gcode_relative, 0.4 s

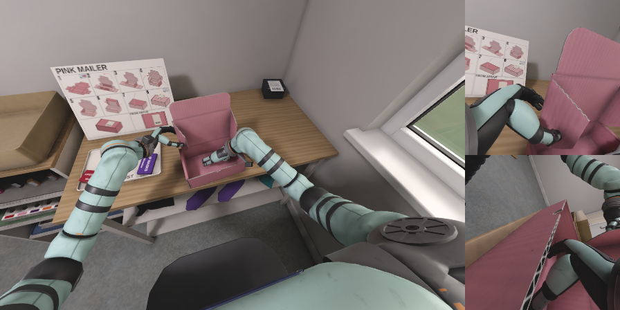R 500 -80 809, 36 2 -93, -2 100 2, 81, tips 7 -12 101, 15 94 101, 3 90 104. L 548 44 943, 9 -84 -53, -99 -10 0, 50, tips 13 -7 104, 18 -69 105, 4 -69 105. Base. Camera 123 -21 1369, 56 -19 -80, -28 -96 3

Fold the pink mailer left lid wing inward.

T1 M100 (thumb) 0.5 -9.0 -1.5
T1 M100 (index) 0.0 6.0 -1.1
T1 M100 (middle) 0.0 4.8 -0.7
T2 G91 G1 X-3.5 Y-2.3 Z-0.1 A0.0 B0.0 C0.0 S37.8
T2 M100 (thumb) -1.4 -4.9 -0.1
T2 M100 (index) 0.0 5.2 0.0
T2 M100 (middle) 0.0 5.8 -0.2
